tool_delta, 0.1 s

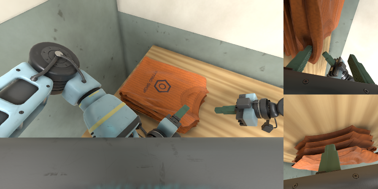R 317 492 239, -60 73 32, -47 -1 -88, 0. L 136 439 190, 67 29 69, 21 -96 20, 80. Base. Head 0 57. Camera 572, 0 84 54, 100 0 0

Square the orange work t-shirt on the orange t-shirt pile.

L499502505500500500500
